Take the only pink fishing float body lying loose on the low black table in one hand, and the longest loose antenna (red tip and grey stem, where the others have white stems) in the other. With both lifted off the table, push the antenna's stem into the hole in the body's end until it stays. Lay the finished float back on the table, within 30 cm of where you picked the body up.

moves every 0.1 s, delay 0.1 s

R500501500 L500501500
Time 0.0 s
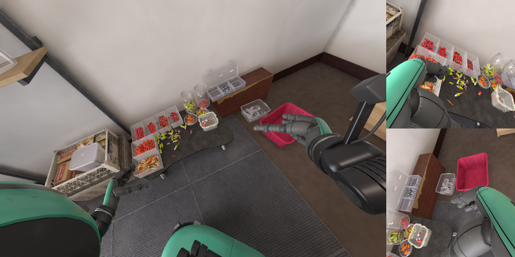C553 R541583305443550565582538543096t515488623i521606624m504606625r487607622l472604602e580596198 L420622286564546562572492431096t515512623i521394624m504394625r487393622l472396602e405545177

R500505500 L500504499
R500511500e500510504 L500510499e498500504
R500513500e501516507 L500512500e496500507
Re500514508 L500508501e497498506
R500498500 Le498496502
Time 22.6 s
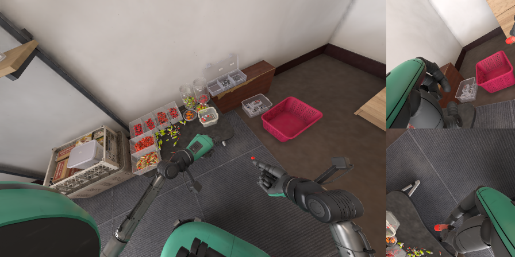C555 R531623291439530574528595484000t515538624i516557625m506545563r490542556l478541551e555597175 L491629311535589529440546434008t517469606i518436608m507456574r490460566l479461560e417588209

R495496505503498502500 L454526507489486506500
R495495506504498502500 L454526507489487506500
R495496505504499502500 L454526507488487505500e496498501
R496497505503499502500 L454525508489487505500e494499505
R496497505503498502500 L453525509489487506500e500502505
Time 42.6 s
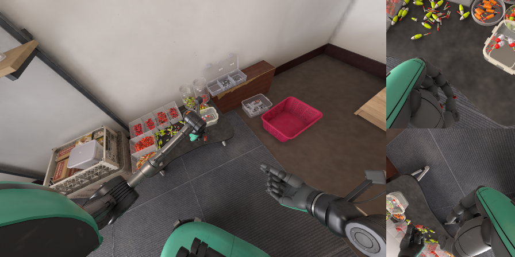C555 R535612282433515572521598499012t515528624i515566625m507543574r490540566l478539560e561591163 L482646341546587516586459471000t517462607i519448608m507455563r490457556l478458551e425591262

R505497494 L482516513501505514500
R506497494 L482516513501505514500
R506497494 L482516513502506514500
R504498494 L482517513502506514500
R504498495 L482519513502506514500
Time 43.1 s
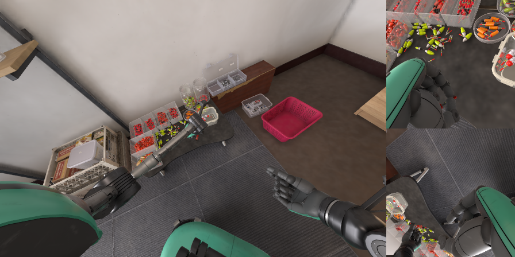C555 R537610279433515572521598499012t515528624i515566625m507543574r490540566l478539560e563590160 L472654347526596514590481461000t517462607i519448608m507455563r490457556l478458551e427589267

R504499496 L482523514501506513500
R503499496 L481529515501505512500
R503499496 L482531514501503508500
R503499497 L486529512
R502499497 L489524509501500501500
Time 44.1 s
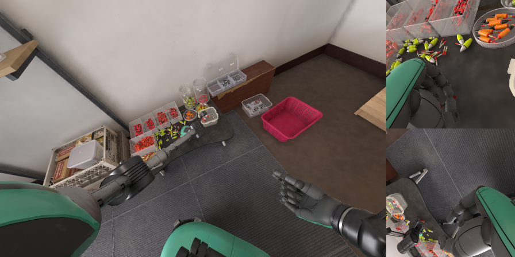C555 R540608276433515572521598499012t515528624i515566625m507543574r490540566l478539560e564588157 L458674357507599514589500454000t517462607i519448608m507455563r490457556l478458551e438588274

hold
hold
hold
hold
hold
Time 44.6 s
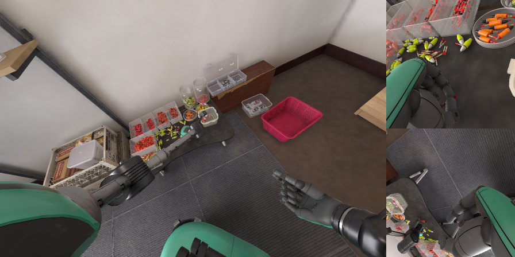C555 R540608276433515572521598499012t515528624i515566625m507543574r490540566l478539560e564588157 L458674357507599514589500454000t517462607i519448608m507455563r490457556l478458551e438588274

hold
hold
hold
hold
hold
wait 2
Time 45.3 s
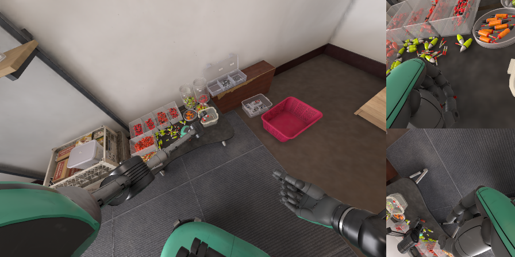C555 R540608276433515572521598499012t515528624i515566625m507543574r490540566l478539560e564588157 L458674357507599514589500454000t517462607i519448608m507455563r490457556l478458551e438588274

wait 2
L500502500
L501504499
L501506499
L500506500
L499505501
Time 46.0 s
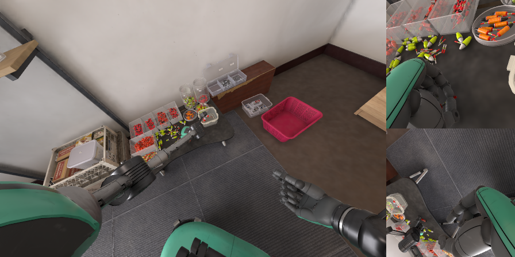C555 R540608276433515572521598499012t515528624i515566625m507543574r490540566l478539560e564588157 L458676357507599514589500454000t517462607i519448608m507455563r490457556l478458551e439588274

L500505501500501500500
L500505500
L500504500
L501503500
hold
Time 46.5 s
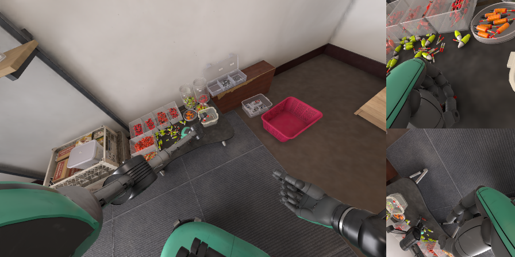C555 R540608276433515572521598499012t515528624i515566625m507543574r490540566l478539560e564588157 L458677357508599514588500453000t517462607i519448608m507455563r490457556l478458551e440588274

hold
hold
hold
Lt501496498i501503498
Lt500501500i500501500
Li500499500
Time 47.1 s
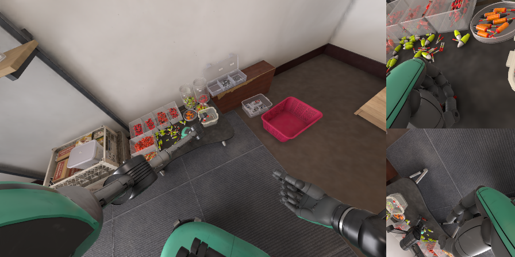C555 R540608276433515572521598499012t515528624i515566625m507543574r490540566l478539560e564588157 L458678357508599514588500453000t517462607i519448608m507455563r490457556l478458551e440588274

Lt500502500i500498500
Lt500503500i499496500m500500501
Lt500508501i498490500m500501505r500501502l500501501
Lt500509501i498489500m500500506r500502506l501502505
Lt500506501i499491500m499500506r500502505l500502504
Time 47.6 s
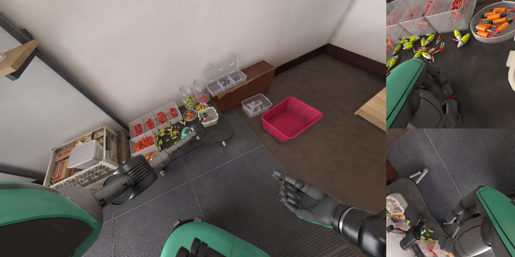C555 R540608276433515572521598499012t515528624i515566625m507543574r490540566l478539560e564588157 L458678357508599514588500453004t517468607i518442608m507456566r490457557l478458551e440588274

Lt500502499m499500506r500502507l501502506
hold
Lm500500502r500501504l501501504
Lm500500502
Lr500500502
hold
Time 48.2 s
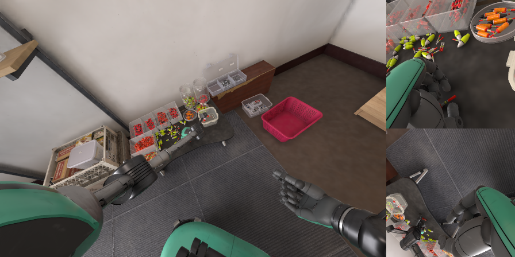C555 R540608276433515572521598499012t515528624i515566625m507543574r490540566l478539560e564588157 L458678357508599514588500453011t517471606i518435608m506456573r490460565l479461559e440588274

hold
hold
L500497500
L500489500e486498500
L499479496
L498470489
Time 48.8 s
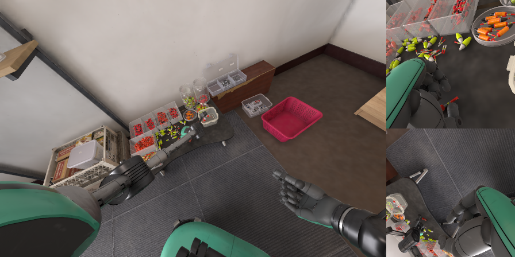C555 R540608276433515572521598499012t515528624i515566625m507543574r490540566l478539560e564588157 L458672356507599514588500453011t517471606i518435608m506456574r490460566l479461559e435587274

L497463481t499506500i499495500
L497459475t499510501i499489500
L497461473t498510501i498488499
L497466475t498508500e471493490
L497473480t499504500
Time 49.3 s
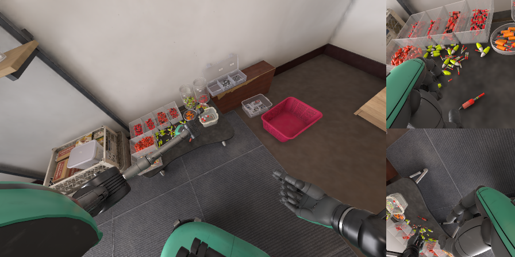C555 R540608276433515572521598499012t515528624i515566625m507543574r490540566l478539560e564588157 L457654345508599515588500453026t516481607i516424608m506456574r490460566l479461559e420587267

L498479485t500502500i500499500
L499487490499499500500t501501500
L499495496
hold
hold
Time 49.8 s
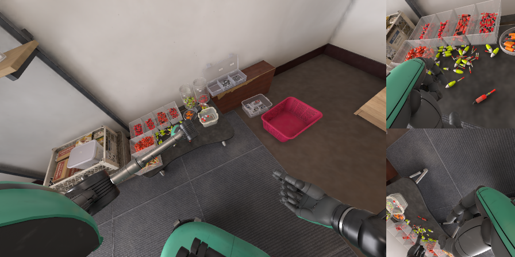C555 R540608276433515572521598499012t515528624i515566625m507543574r490540566l478539560e564588157 L457645340507599514589500453030t516484607i516422607m506456574r490460566l479461559e413585264

hold
hold
hold
hold
hold
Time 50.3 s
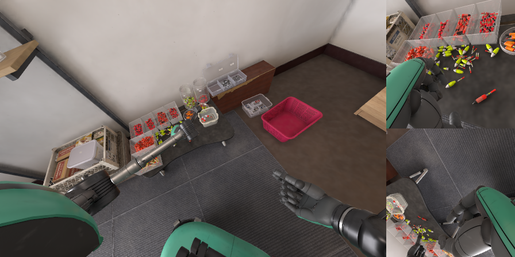C555 R540608276433515572521598499012t515528624i515566625m507543574r490540566l478539560e564588157 L457645340507599514589500453030t516484607i516422607m506456574r490460566l479461559e413585264

hold
hold
hold
hold
hold
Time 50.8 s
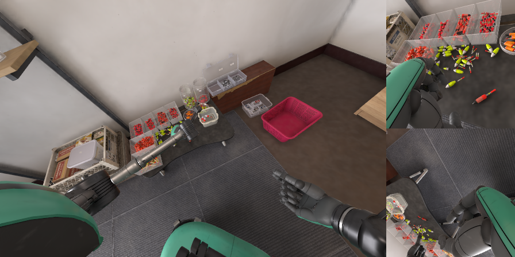C555 R540608276433515572521598499012t515528624i515566625m507543574r490540566l478539560e564588157 L457645340507599514589500453030t516484607i516422607m506456574r490460566l479461559e413585264

done
